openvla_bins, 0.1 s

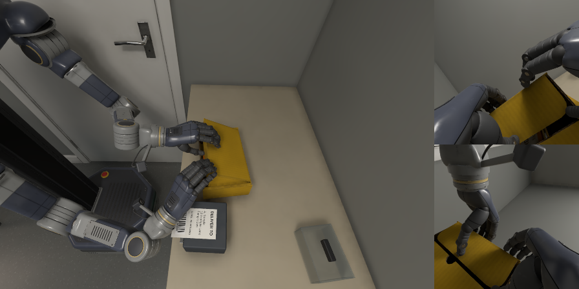R -33 83 552, 72 -33 61, 11 -81 -58, 62, tips 15 8 124, 21 85 126, 4 84 125, -13 83 121, -27 82 110. L -28 14 609, 65 39 66, -75 45 47, 50, tips 13 -18 124, 20 -82 126, 4 -82 126, -13 -81 122, -28 -78 109. Base. Camera 615, 3 -60 -80

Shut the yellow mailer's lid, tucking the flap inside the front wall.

128 129 129 128 128 128 118 128 129 128 128 128 128 128 128 128 128 128 128 128 128 128 126 129 129 127 123 132 130 128 128 128 128 128 128 128 128 128 128 128 128 128 128 128 128 128 128
